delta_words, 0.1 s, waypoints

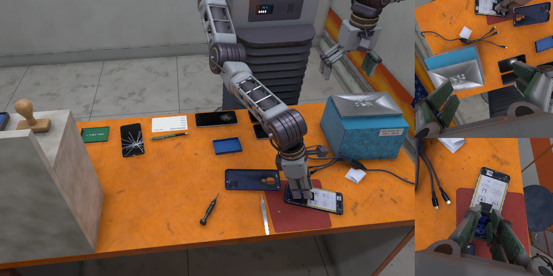R 261 745 539, 33 94 -10, -26 -2 -97, 21. L 382 508 763, 0 100 0, -99 0 -11, 112. Camera 779, -1 71 71, 100 1 0

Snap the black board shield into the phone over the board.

R down 16 tipaway 0 close 3 L down 1 near 1 tipaway 0
